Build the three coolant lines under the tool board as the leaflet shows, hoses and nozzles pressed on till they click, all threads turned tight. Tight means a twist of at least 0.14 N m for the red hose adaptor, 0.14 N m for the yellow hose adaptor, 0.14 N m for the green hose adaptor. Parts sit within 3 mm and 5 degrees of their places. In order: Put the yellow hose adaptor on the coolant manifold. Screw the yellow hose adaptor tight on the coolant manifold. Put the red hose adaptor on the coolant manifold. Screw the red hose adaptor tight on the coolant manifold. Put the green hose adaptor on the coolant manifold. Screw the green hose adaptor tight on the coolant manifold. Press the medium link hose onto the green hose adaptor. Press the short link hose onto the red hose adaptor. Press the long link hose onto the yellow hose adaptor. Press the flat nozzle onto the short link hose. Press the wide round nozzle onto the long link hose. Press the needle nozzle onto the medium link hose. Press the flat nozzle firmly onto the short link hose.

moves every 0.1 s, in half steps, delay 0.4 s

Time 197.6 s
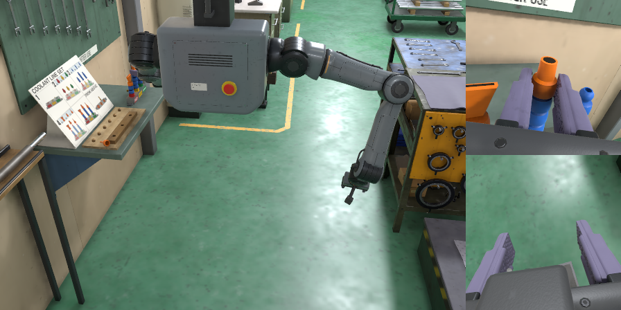C533 R617767607515574565596505471070e627647578 L368713787416510553553499585026e411668679

hold
L507500496
L512496491
L521486485
L530476478502500500500
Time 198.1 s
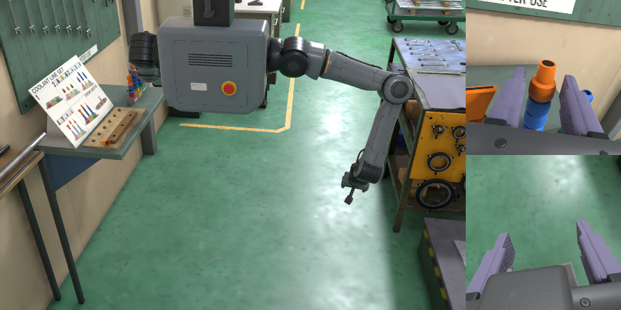C533 R617767607515574565596505471070e627647578 L367713788416509553553499585039e411668679

L530468464506504492500e425490481
L528464448508508484500e405482472
L516470430514512474500e395480460
L508478422521516466500e392480446
L504488408523522457500e390494422
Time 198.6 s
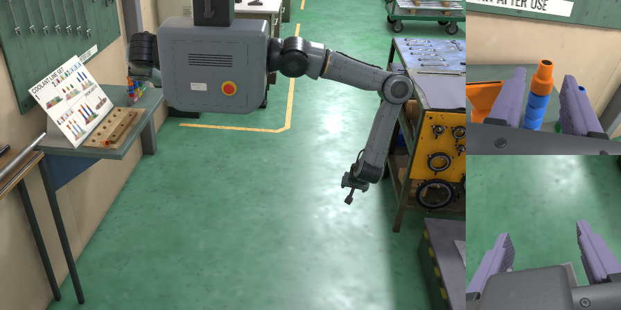C533 R617767607515574565596506471070e627647578 L373709783416510553553497584039e403667677

L502492397525526453500e387502390
L496494390529528450500e381484368
L493492388529532452500e384446364
L495492388527534452500e400406378
L499498387522536454500
